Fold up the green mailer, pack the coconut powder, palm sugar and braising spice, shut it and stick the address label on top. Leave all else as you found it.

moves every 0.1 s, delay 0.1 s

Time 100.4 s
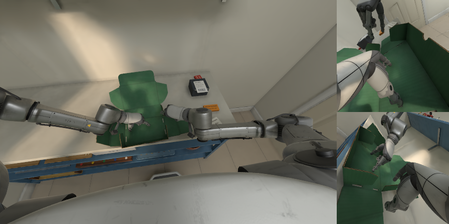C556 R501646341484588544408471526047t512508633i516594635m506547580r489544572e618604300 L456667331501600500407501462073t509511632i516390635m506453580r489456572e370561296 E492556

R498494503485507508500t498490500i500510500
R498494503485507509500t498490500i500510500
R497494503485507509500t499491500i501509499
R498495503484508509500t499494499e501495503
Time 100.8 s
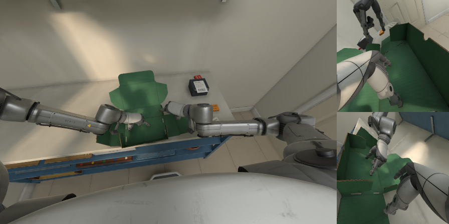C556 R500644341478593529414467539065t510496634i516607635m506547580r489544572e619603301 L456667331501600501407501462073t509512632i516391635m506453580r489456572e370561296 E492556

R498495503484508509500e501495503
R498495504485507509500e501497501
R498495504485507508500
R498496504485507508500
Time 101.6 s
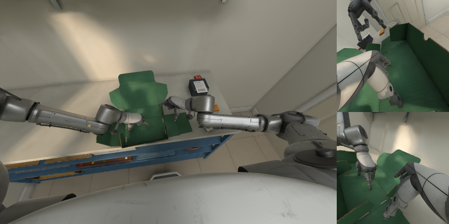C556 R498641343456590494434473570074t509490633i517612634m506547580r489544572e620602301 L456667331501600501407501462073t509512632i516391635m506453580r489456572e370562296 E492556

R496499505485507509500
R496499506485508509500
R496500506485508509500
R496501506485508509500
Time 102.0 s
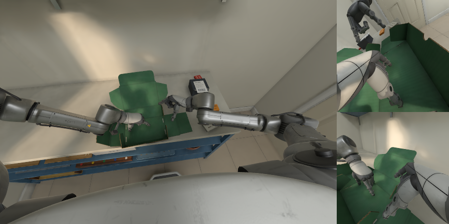C556 R496640345444580480445482582074t509490633i517612634m506547580r489544572e619603300 L456667331501600501407501462073t509512632i516391635m506453580r489456572e370562296 E492556

R495501506485508509500
R495502507485508509500
R495503507486508509500
R494503507486508509500
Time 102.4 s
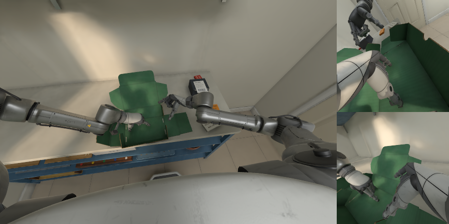C556 R494640347431567471456495590074t509490633i517612634m506547580r489544572e618606298 L456667331501600501407501462073t509512632i516391635m506453580r489456572e370562296 E492556

R495504508485508509500
R495505508485508509500
R494506508485509509500
R494506508486509509500
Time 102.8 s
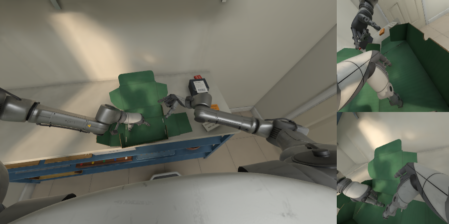C556 R491641350420550466467510594074t509490633i517612634m506547580r489544572e615610296 L456667331501600501407501462074t509512632i516391635m506453580r489456572e370562296 E492556

R494506508486508509500
R495507508485508509500
R495507507485509509500
R495508505486508509500
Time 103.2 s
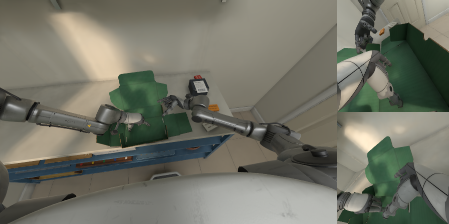C556 R488643354411532468475526593074t509490633i517612634m506547580r489544572e611616294 L456667331501600501407501462074t509512632i516391635m506453580r489456572e370562296 E492556

R497512500491506506500
R499516495496503502500
R501514490
R502508488500500500500
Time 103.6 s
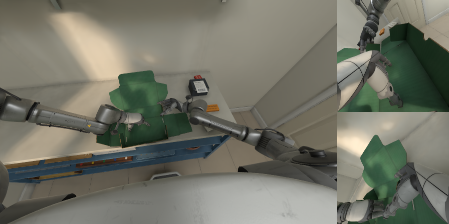C556 R487647354406519472480537591074t509490633i517612634m506547580r489544572e608621289 L456667331501600501407501462073t509512632i516391635m506453580r489456572e370562296 E492556

R502502486
R502499483500500500500i498499500
R502498481500500500500
R502499481500500500500
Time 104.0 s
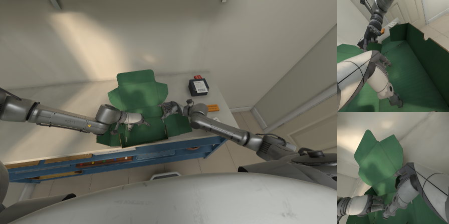C556 R488648349406519472480536591075t509490633i520614634m506547580r489544572e609623284 L456667331501600501407501462074t509512632i516391635m506453580r489456572e370562296 E492556

R502502480500500500500i496498500e505503486
R502505480i495498500e505503486 L496508499
R502508481499500500500e503504485 L496496499
R502510483i493500499e502504485 L497482497t501491503i501512503
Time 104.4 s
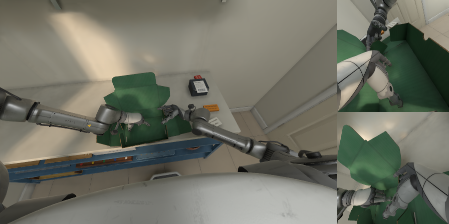C556 R489647342406520473481533592073t509490633i521611635m506547580r489544572e611625277 L456667332501600501407501462073t509511632i516390635m506453580r489456572e370561296 E492556

R501510488i493502499 L506471485499502501500t501492501i500505500
R502508493i493505498 L517468469498504501500t501492500i499501498
Ri492506497 L524469460497505500500t501492499i499503498
Ri491505497 L526471460496505500500t501494499i500501499
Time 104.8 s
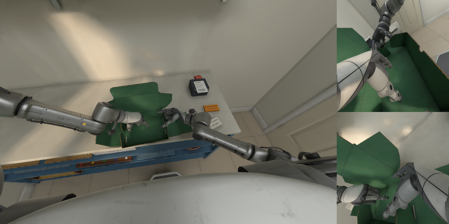C556 R490649338406520473481532593072t509490633i521609636m506547580r489544572e611627272 L458657325500600499406500465057t510500634i517401636m506453580r489456572e370553297 E492556

Ri490504497 L530472463496505500500t500489500i500510500m500500499r500500498
R501506498497500499500i490506496 L536475466497505500500t500499500i500501500m501500500r500500499
Ri489506496 L542481470498505500500t500497500i500502500
Ri489507496 L546489472499504500500t500501499i500498499r500500501
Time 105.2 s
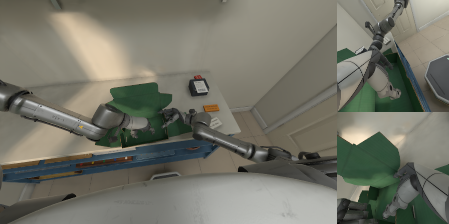C556 R490649337406520473480531593072t509490633i520609636m506547580r489544572e612627273 L471646310500600495404499471044t512491634i516408636m507453580r489456570e374547302 E492556

Ri488507495 L546504474503503500500
Ri487507495 L542517475507501500500
R502507499i487507495m501499500 L525527480512498501500m499500500e519562503
Ri487507495 L506530487516495501500e506561488
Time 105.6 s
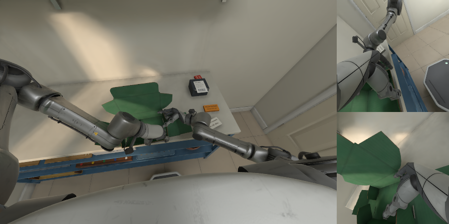C556 R489649337406520473480531593073t509490633i518610635m507547580r489544572e611627273 L489647299499600499403499475046t512492633i516407635m507453580r489456571e387559311 E492556

Ri487508495 L489527493518494501500e491554476
L480521496519493500500e483544470
Ri488509494 L474516499519493501500
L473511501517493501500
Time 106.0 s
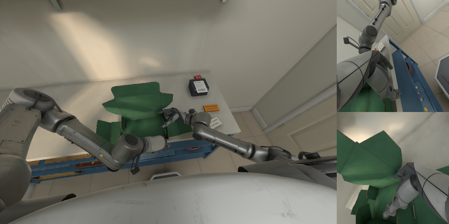C556 R489648338406521473480530593072t509490633i516610635m507547581r489544572e611627273 L487657297497597522405504468046t512492633i516406635m506453580r489456571e386581304 E492556

Ri488510494m499500499 L480502506511495501500
Ri488512493 L490493511505498501500
Ri488512493 L496489517
L497489518e497480508
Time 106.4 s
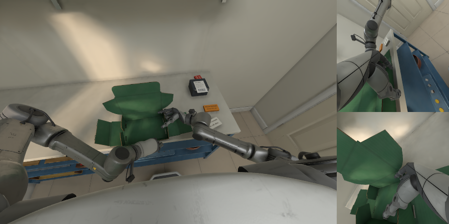C556 R489648338406521473480530593073t509490633i516610635m507547580r489544572e611627273 L479658300494592538408509462046t512492633i516406635m506453580r489456571e379586296 E492556

Ri488513492 L497491519e497481507
L497494518e497483506
Ri489512493 L497497513
Ri489511494
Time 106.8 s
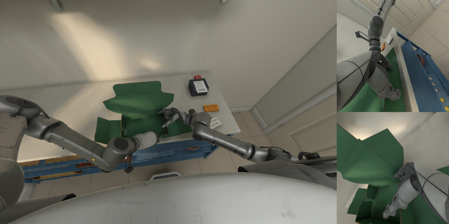C556 R489648338406521473480530593072t509490633i516609635m507547580r489544572e611627273 L477654307493592538408508463045t512492633i517407635m506453580r489456571e378579299 E492556

Ri489508495
Ri489507496
Ri490506496
Ri490505496 Li499498499
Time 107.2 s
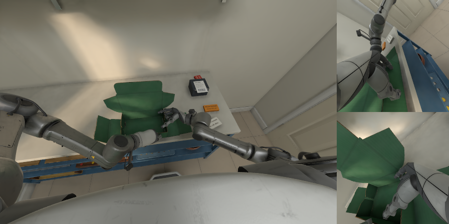C556 R489648338406521473480530593072t509490633i516609635m507547580r489544572e611627273 L477654309493592538408508463045t512492633i517407635m506453580r489456571e377577299 E492556

Ri490504497
Ri490505497m500501501
Ri490504497 Li499498500
Ri490502498
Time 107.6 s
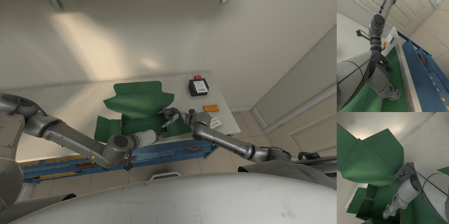C556 R489648338406521473480530593071t509490633i516606635m507547580r489544572e611627273 L477654308493592538408508463046t512492633i516407634m506453580r489456571e377577299 E492556

Ri491501498
hold
Ri491501498
Ri491501499
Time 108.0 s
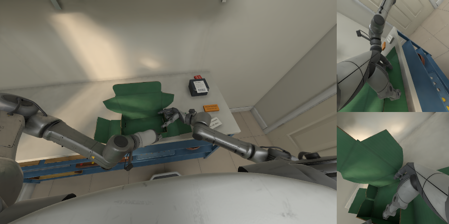C556 R490648338406521473480530593069t509490633i516603636m507547580r489544572e611627273 L477654308493592538408508463046t512492633i516406634m506453580r489456571e378577299 E492556

Ri491501499
Li499498501
hold
Ri491502498
